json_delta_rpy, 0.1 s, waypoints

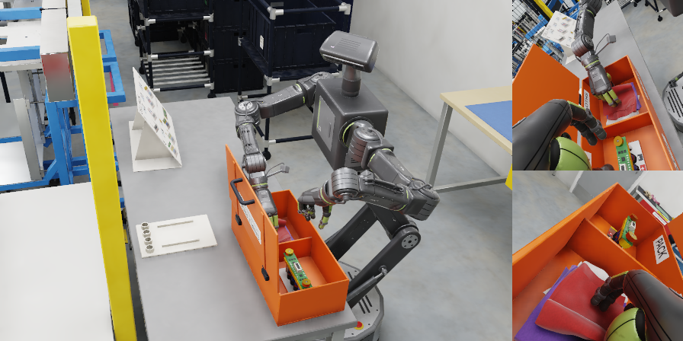R 360 244 43, 0 6 -100, -10 99 6, 45, tips 15 17 124, 24 77 125, 6 77 125, -10 40 66, -22 39 59. L 293 491 261, 0 0 -100, -37 93 0, 31, tips 15 -24 125, 24 -69 125, 6 -70 125, -10 -40 67, -22 -39 59. Base. Camera 775 1671 1257, -21 -81 -55, -97 23 3

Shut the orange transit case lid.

{"right": {"position": {"x": 0.7, "y": -5.1, "z": 8.3}, "rotation": {"roll": -5.9, "pitch": -0.4, "yaw": 0.0}, "thumb": {"thumb_x": 0.2, "thumb_y": 0.1, "thumb_z": 0.1}, "index": {"index_x": 0.1, "index_y": -0.5, "index_z": 0.0}, "middle": {"middle_x": 0.0, "middle_y": -0.7, "middle_z": -0.1}, "ring": {"ring_x": 0.0, "ring_y": -0.1, "ring_z": 0.0}, "little": {"little_x": 0.2, "little_y": 0.0, "little_z": 0.1}}, "left": {"position": {"x": 0.0, "y": 0.3, "z": -0.2}, "thumb": {"thumb_x": 0.1, "thumb_y": -0.3, "thumb_z": -0.4}, "index": {"index_x": 0.0, "index_y": -0.2, "index_z": 0.0}, "middle": {"middle_x": 0.0, "middle_y": 0.3, "middle_z": 0.2}, "ring": {"ring_x": 0.0, "ring_y": 0.0, "ring_z": 0.2}, "little": {"little_x": 0.2, "little_y": 0.0, "little_z": 0.0}}, "base": {"forward": 0.4, "left": 0.1, "turn_left": 0.0}}
